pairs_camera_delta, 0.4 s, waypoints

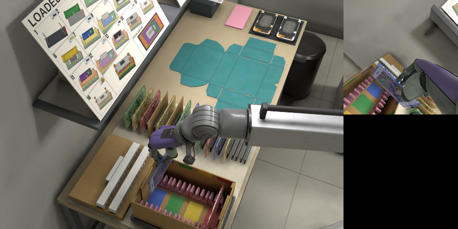R -26 129 1167, 1 63 78, -95 -24 20, 4, tips 16 39 121, 23 60 122, 6 57 123, -8 28 64, -17 31 57. Base. Camera 1205, 0 -63 -77

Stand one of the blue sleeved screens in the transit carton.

position x=-26 y=+10 z=-7 rotation rx=-0.1 ry=-0.6 rz=-0.1 grip=-4 thumb thumb_x=-1 thumb_y=+9 thumb_z=-3 index index_x=-1 index_y=-3 index_z=-1 middle middle_x=+0 middle_y=-7 middle_z=-3 ring ring_x=+0 ring_y=+0 ring_z=-1 little little_x=+1 little_y=+0 little_z=+1 | base forward=+0 left=+0 turn_left=+0.0
